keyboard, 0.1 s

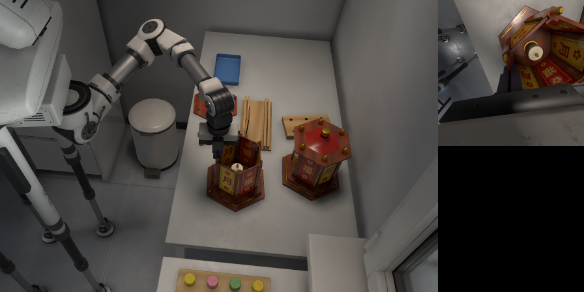R 27 942 724, 0 100 -1, 100 0 -3, 3. Base. Camera 1102, 3 78 63, 100 -3 0

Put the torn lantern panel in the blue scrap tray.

> r2 x3
